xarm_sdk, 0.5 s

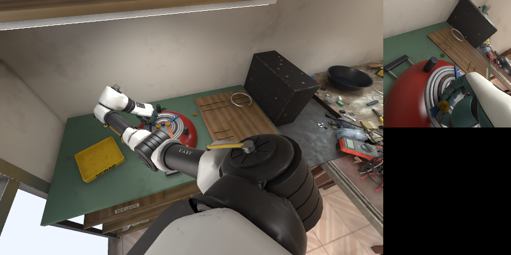R 544 -338 131, 0 1 -100, -46 -89 0, 19, tips 15 29 124, 24 62 125, 6 63 125, -10 40 66, -21 39 59. Base. Head -51 51. Camera 41 -63 732, 40 -49 -78, -78 -63 0
arm.set_servo_cartesian([543.6, -337.6, 130.7, -179.7, 0.2, -27.2])
arm.set_gripper_position(167)
arm.move_thumb(15.1, 28.6, 124.2)
arm.move_index(23.8, 62.5, 125.4)
arm.move_middle(6.4, 62.5, 125.0)
arm.move_ring(-9.8, 40.0, 65.8)
arm.move_little(-21.4, 38.8, 59.5)
base.move(0.0, 0.0, 0.0)
head.move(-51.0, 50.9)

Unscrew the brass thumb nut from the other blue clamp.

arm.set_servo_cartesian([543.7, -337.3, 130.6, -179.8, 0.2, 6.2])
arm.set_gripper_position(8)
arm.move_thumb(17.0, 47.2, 118.4)
arm.move_index(22.7, 54.3, 123.1)
arm.move_middle(5.9, 56.0, 122.2)
arm.move_ring(-9.8, 40.2, 59.6)
arm.move_little(-20.6, 40.1, 54.4)
